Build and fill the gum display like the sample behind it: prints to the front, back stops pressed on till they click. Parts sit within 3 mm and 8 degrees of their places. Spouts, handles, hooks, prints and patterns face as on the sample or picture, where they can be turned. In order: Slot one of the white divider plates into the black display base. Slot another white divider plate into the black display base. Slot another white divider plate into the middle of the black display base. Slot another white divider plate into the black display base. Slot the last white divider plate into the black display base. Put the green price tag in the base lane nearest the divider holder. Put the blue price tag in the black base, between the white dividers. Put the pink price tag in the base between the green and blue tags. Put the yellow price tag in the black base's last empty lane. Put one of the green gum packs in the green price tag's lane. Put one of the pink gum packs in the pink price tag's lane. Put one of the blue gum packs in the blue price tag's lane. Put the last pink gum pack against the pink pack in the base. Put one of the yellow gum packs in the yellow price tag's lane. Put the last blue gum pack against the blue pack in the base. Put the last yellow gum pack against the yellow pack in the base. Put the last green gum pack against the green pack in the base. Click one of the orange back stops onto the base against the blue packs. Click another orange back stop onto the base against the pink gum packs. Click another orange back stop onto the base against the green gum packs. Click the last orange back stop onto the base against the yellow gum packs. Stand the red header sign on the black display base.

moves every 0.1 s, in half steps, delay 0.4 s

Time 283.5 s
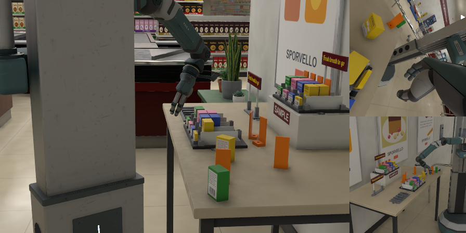C514 R504593648467594508474499403040t516519624i521574626m505574625e478495615

B500500440
R503500499 B500500432
B500500428
R501500498 B500500429
B500500434
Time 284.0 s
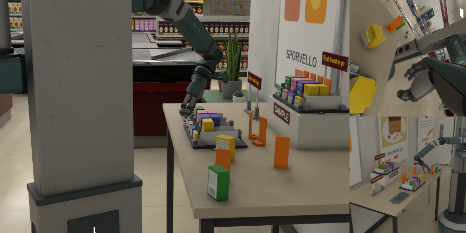C514 R518593638468594512461499408040t516519624i521574626m505574625e488495608

B500500442
B500500455
B500500470
R499500502 B500500486
R498500503
